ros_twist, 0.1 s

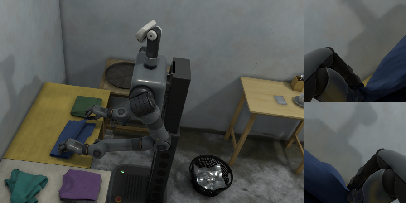R 389 -49 83, 71 -6 -70, 70 -6 71, 0, tips 16 38 123, 24 51 125, 6 51 126, -13 48 121. L 471 195 57, 70 -6 -71, -71 6 -71, 0, tips 15 -37 123, 24 -52 126, 6 -53 125, -13 -47 121. Base. Camera 63 1248 1384, -3 -76 -65, -99 -6 12

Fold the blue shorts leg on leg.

right_twist: {linear: {x: -0.020, y: -0.001, z: -0.030}, angular: {x: 0.00, y: -0.17, z: 0.01}}
right_gripper: {position: 0.000}
right_thumb: {thumb_x: 0.000, thumb_y: 0.000, thumb_z: 0.000}
right_index: {index_x: 0.000, index_y: 0.000, index_z: 0.000}
right_middle: {middle_x: 0.000, middle_y: 0.000, middle_z: 0.000}
right_ring: {ring_x: 0.000, ring_y: 0.000, ring_z: 0.000}
left_twist: {linear: {x: -0.007, y: -0.004, z: -0.024}, angular: {x: -0.03, y: -0.11, z: -0.01}}
left_gripper: {position: 0.000}
left_thumb: {thumb_x: 0.000, thumb_y: 0.000, thumb_z: 0.000}
left_index: {index_x: 0.000, index_y: 0.000, index_z: 0.000}
left_middle: {middle_x: 0.000, middle_y: 0.000, middle_z: 0.000}
left_ring: {ring_x: 0.000, ring_y: 0.000, ring_z: 0.000}
cmd_vel: {linear: {x: 0.000, y: 0.000}, angular: {z: 0.00}}
